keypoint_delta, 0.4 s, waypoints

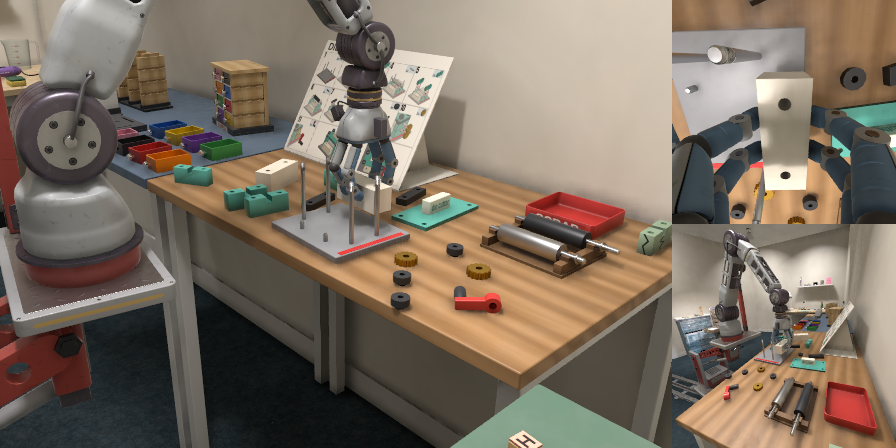R 47 382 1101, 0 100 0, 80 0 60, 33, tips 18 -23 146, 18 25 146, -18 25 146, -18 -24 146. Base. Camera 1279, 0 38 92, 100 0 0

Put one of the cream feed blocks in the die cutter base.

R500503500511499509488499491t500533482i500452471m500452471r500546473
